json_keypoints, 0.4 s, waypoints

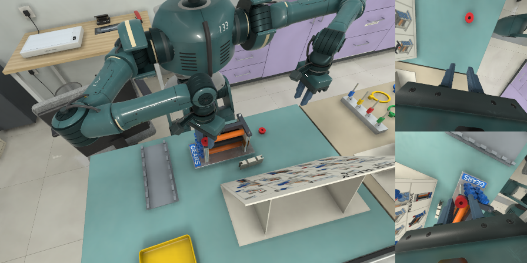R 357 -94 150, 1 0 -100, -85 -53 0, 34. L 311 286 151, 0 0 -100, -100 7 0, 29. Base. Camera 690 -193 661, -59 14 -80, 32 95 -7
{"right": {"points": [356.6, -93.5, 269.9, 380.1, -79.4, 150.0, 334.4, -107.9, 149.8]}, "left": {"points": [310.9, 286.2, 271.4, 286.6, 287.8, 151.4, 335.0, 284.6, 151.3]}, "base": [0.0, 0.0, 0.000]}

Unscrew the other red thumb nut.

{"right": {"points": [356.4, -93.5, 270.1, 377.3, -86.4, 150.2, 336.8, -101.1, 150.0]}, "left": {"points": [310.7, 286.2, 271.6, 286.5, 287.5, 151.6, 335.0, 284.9, 151.7]}, "base": [0.1, -0.2, 0.000]}
